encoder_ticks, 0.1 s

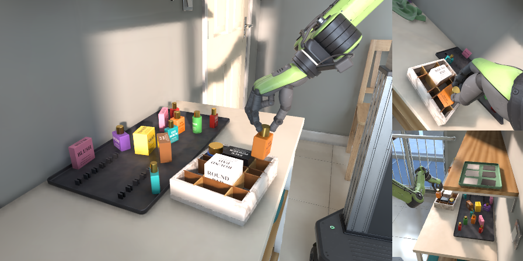R joints 8 41 100 -100 77, 447 -497 936, 0 -8 -100, 17 -98 8, 14, tips 15 31 125, 24 61 126, 6 60 125, -10 43 56. Torso joints 776. Base. Camera 1049 -475 1189, -87 -26 -41, -28 96 -1
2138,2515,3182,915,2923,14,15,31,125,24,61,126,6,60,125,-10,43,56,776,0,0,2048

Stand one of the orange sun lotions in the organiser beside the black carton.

2128,2509,3163,940,2930,0,16,42,122,22,53,123,6,56,123,-10,43,56,776,0,0,2048
